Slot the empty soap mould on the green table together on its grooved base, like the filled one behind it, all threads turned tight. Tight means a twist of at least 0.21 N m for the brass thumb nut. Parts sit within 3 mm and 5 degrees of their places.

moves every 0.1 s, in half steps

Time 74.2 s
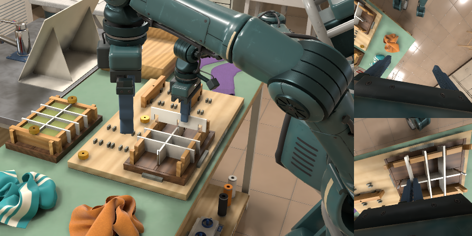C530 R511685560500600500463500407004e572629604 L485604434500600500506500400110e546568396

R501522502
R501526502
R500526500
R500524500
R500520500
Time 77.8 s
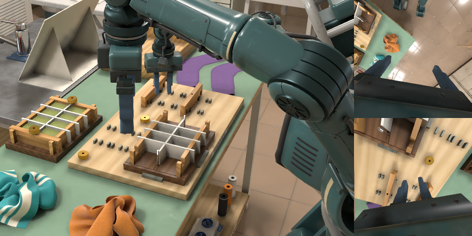C530 R493686604500600499402500480028e569630604 L485604434500600500506500400110e547568396

R477500559502538499500
R475500557503536500500
R475500557501536502500
R475500557501538502500
R475500557500538500500e461500488
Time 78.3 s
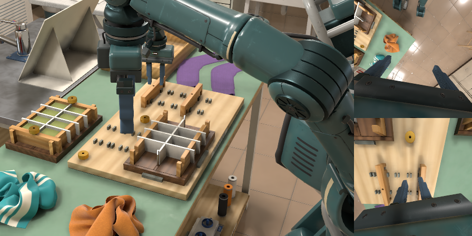C530 R487686619500600499401500512028e560632601 L485604434500600500506500400110e547568396

R475500557500538500500e455498483
R480508551503532500500
R487528534503522500500
R493536519502512499500
R495530507500504500500
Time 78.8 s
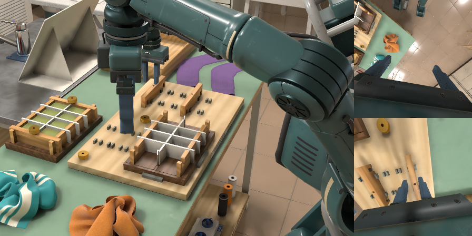C530 R483690630501600499407501536028e550633597 L485604434500600500506500400110e547568396

R498520501
R500514500
R502508499
R500504500
hold
hold
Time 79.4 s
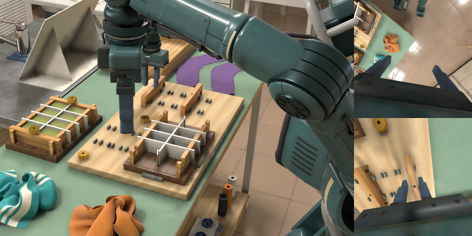C530 R483694630500600499407500536028e550635597 L485604434500600500506500400110e546568396

hold
R500514500
R500528500
R500534500
R501532502503500500500
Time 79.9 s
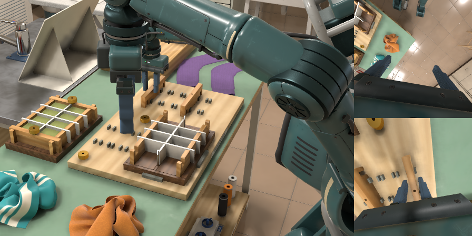C530 R482699630500600500407500536028e549636597 L485604434500600500506500400110e546568396

R503520500
hold
hold
R500498500500500500472
hold
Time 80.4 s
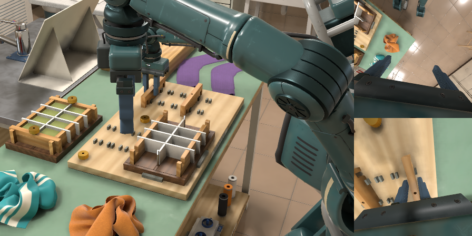C530 R483701630500600501407500536025e550637597 L485604434500600500506500400110e546568396

hold
hold
hold
hold
R500470500
R500438497
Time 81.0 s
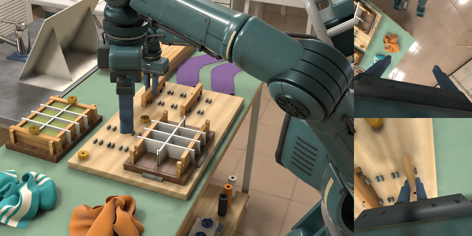C530 R483701630500600501407500536015e550636597 L485604434500600500506500400110e546568396

R501410486498494501500
R504404471500488500500
R507416447500478500500
R509440427499468498500
R512466414499462498500
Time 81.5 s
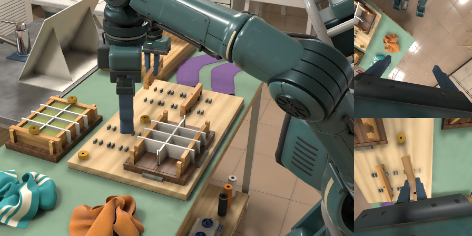C530 R484677619499600501402499521015e557630600 L485604434500600500506500400110e546568396

R512486412499462498500
R513498410499462498500
R513502410499460498500
R512502409499460498500
R512502409499462498500
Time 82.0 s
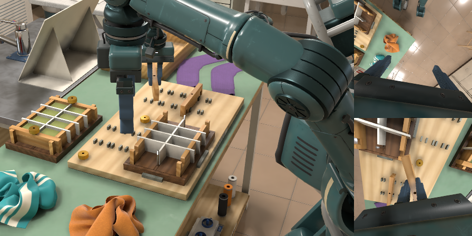C530 R487675598500600501401500488015e562630602 L485604434500600500506500400110e546568396

R513502410497462500500
R513502410497460500500
R512500412499462498500
R512500412500462500500e481498495
R512500412500462500500e476498494
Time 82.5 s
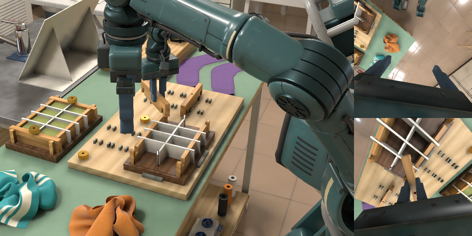C530 R491676571500600501413500451015e559630601 L485604434500600500506500400110e546567396

R512500412497462500500e469496492
R512500412499462498500
R512498412500460500500
R512500412500460500500
R512500412499462498500
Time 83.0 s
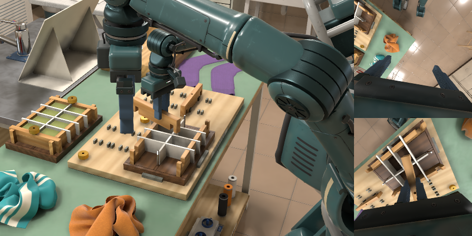C530 R494676547500600501436500423015e549631597 L485604434500600500506500400110e546568396

R512500412499462498500
R513502416500464500500
R512510430498470501500
R509518448498478501500
R504522473499488498500
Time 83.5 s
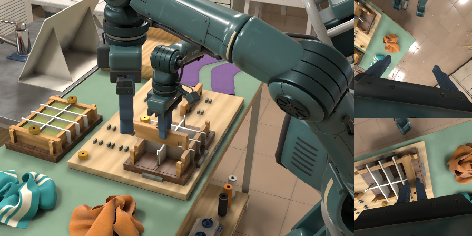C530 R497678527500600500462500408015e537633590 L485604434500600500506500400110e546568396

R501520492
R500516500500500500500
R500512500
hold
hold
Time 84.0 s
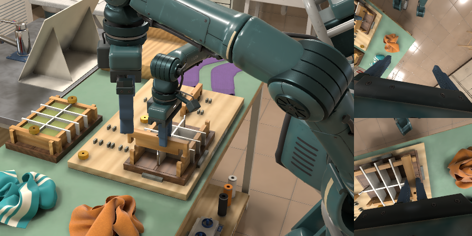C530 R497682526500600500463500407015e537634589 L485604434500600500506500400110e546568396

hold
R500502500498500501500
R500506500500498503500
R501508502500498503500
R501508502
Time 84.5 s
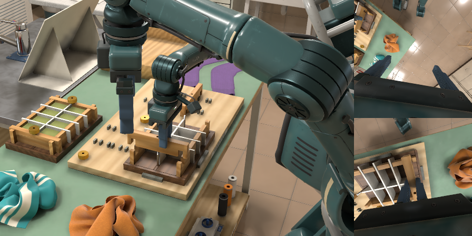C530 R497683526499600500464499407015e537634590 L485604434500600500506500400110e546568396

R500510500
R500512500
R500516500
R500520500
R500524500
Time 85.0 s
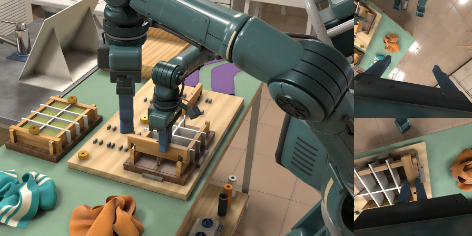C530 R497687526499600500464499407015e538636590 L485604434500600500506500400110e546568396

R500526500
R500524500
R500522500
R500520500
R499520498
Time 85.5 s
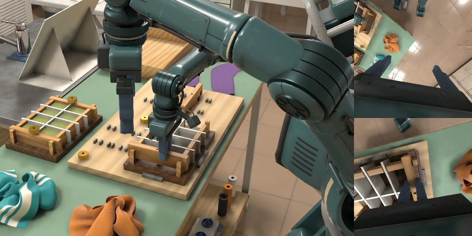C530 R497694526499600500464499407015e538638590 L485604434500600500506500400110e546568396

R499518498
R500518500
R500516500
R500514500
R500516500
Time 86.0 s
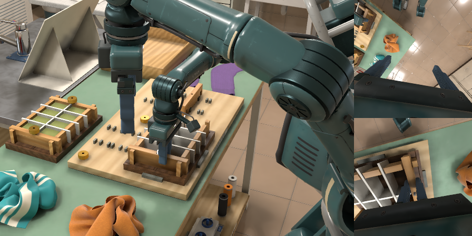C530 R497696526498600500464500407015e538639590 L485603434500600500506500400110e546568396

hold
R500516500500500500500
hold
hold
R498502501500500500511
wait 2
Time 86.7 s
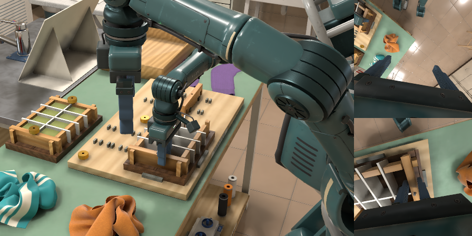C530 R497697526498600500464500407026e538639590 L485604434500600500506500400110e547568396

hold
R500486500
R500464500
R502442509500504500500
R505430525500512500500
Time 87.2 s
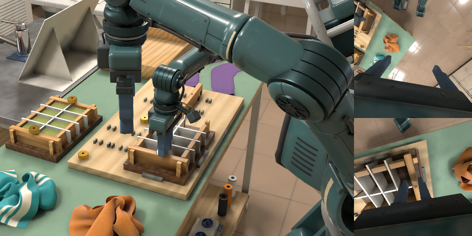C530 R497688528498600500462499408026e538637590 L485604434500600500506500400110e546568396

R509440545499522498503
R514470564499532498500
R516494575500538500500
R516502578500540500500
R516502578500538497500
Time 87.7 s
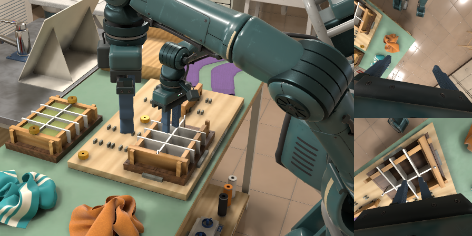C530 R501682546498600500435499424029e553633599 L485604434500600500506500400110e546568396

R516500578500538497500
R516500578500540500500
R516500578500540500500
R516500578500540500500
R515500576500538500500
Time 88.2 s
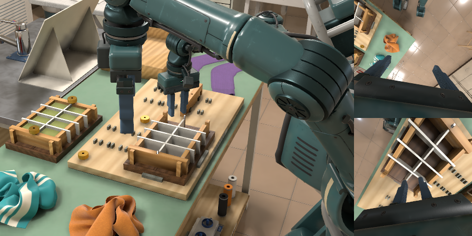C530 R505682567499600500412499453029e570630604 L485604434500600500506500400110e546568396

R516500578502538499500
R516500578502538499500
R516502578500538500500
R516500578500540500500
R516500578500540500500
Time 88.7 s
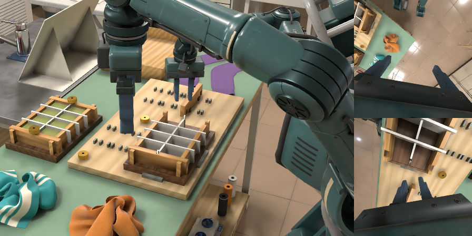C530 R510682588499600500401499487029e582626605 L485604434500600500506500400110e546568396

R515500576500538500500e527500501
R516500578502538499500
R515500576502538499500
R516504578502540499500
R516506578500540500500
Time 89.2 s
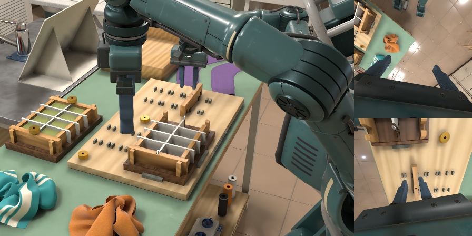C530 R514682609500600500403500524029e589626605 L485604434500600500506500400110e547568396

R513522565500532500500
R508546540500518500500
R503554519502508499500
R500540506
R500522500
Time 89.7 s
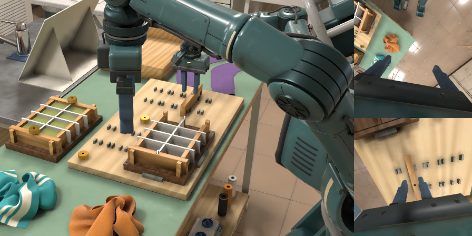C530 R515692617501600500407501536029e588625605 L485604434500600500506500400110e547568396

R502514499
R502510499
hold
hold
hold
R501514502498502501500
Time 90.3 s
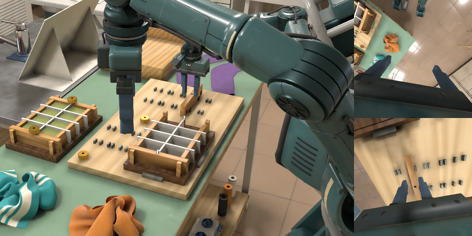C530 R516694617501600500407501536029e588625605 L485604434500600500506500400110e546568396

R501526502
R501532502
R500532500501500502500
R500520500
hold
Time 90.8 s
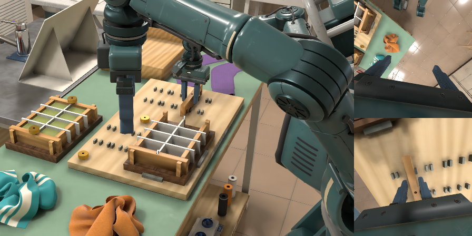C530 R516701617500600500407500537029e587626605 L485604434500600500506500400110e546568396

hold
R500500500500500500471
hold
hold
hold
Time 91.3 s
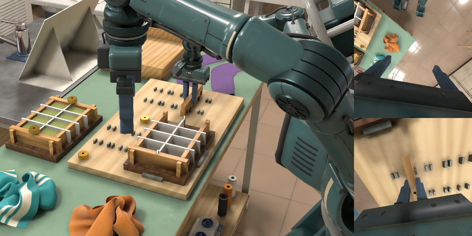C530 R516701617499600500407499537015e587626605 L485604434500600500506500400110e546568396

hold
hold
R502470499
R502438499
R500410494500494500500e516504500
R500400487500486500500
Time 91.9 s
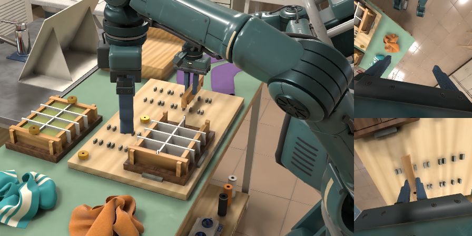C530 R516690617499600500406499535015e590625604 L485604434500600500506500400110e546568396

R499414477500476500500
R501440467499466498500
R499468462499462498500
R499488462500462500500
R499498462500462500500
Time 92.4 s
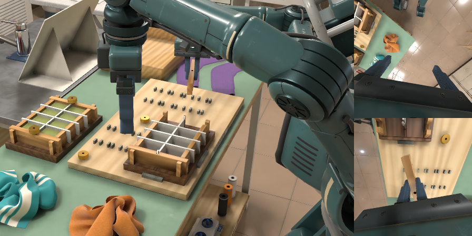C530 R516675608499600500400499506015e591625604 L485604434500600500506500400110e546568396

R500500463500462500500
R499500462500462500500
R497500463500462500500
R499500462500462500500
R499500462500460500500
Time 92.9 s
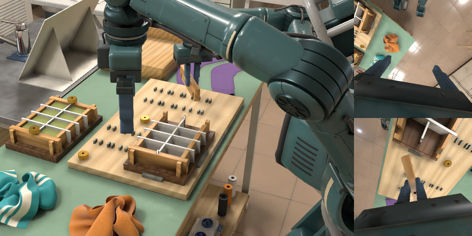C530 R516676598500600500404500471015e591625604 L485604434500600500506500400110e546568396

R499498462500462500500
R499498462499462498500
R500500463499462498500
R500500463500462500500
R500500463500462500500
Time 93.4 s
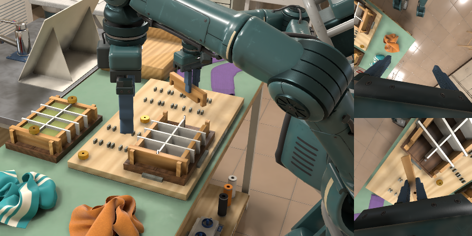C530 R516675588500600500421500439015e589625605 L485604434500600500506500400110e546568396

R499500462500462500500
R499500462498462501500
R500500463498462501500
R500500463500462500500
R499500464500464500500
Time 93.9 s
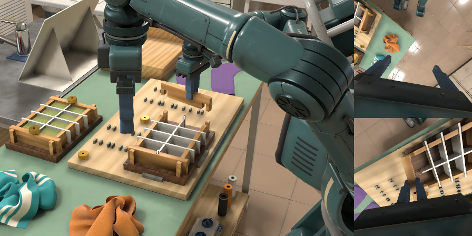C530 R516676578499600500448499415015e586626605 L485604434500600500506500400110e547568396

R498508470500470500500
R499518477500478500500
R500522487500488500500
R500522494
R500516500
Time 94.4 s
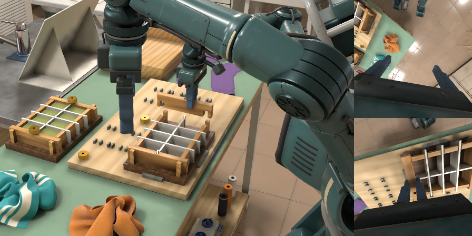C530 R515680572500600500463500407015e583626605 L485604434500600500506500400110e547568396

R501510502
R501506502
R500502500
hold
hold
R500502500
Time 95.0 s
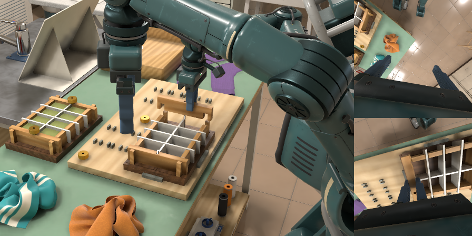C530 R515681573500600500463500407015e584626605 L485604434500600500506500400110e547568396

R501504502
R501508502500498500500
R501508502
R500510500
R500512500
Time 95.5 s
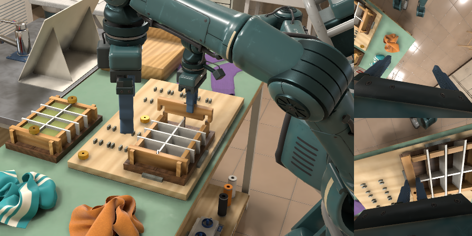C530 R516683573500600500464500407015e584626605 L485604434500600500506500400110e547568396

R500516500
R500520500
R500524500
R500526500
R500518500
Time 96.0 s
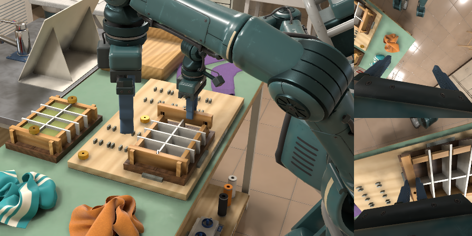C530 R516689573500600500464500407015e583626605 L485604434500600500506500400110e546568396

R500514500
R500516500
R500518500
R500520500
R500518500
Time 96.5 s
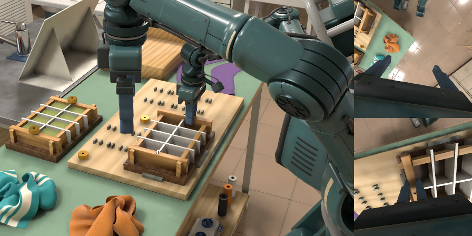C530 R516694573500600500464500407015e583626605 L485604434500600500506500400110e547568396

R500514500
R500512500
R500508500
R502506499
hold
hold
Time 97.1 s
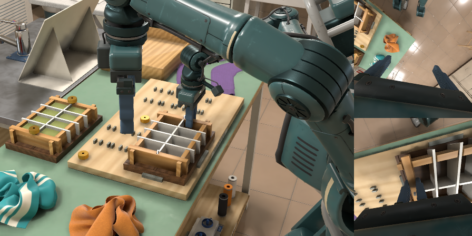C530 R515696573500600500464500407015e582626605 L485604434500600500506500400110e546568396

R500500500500500500511
hold
hold
R500500500
R500486500
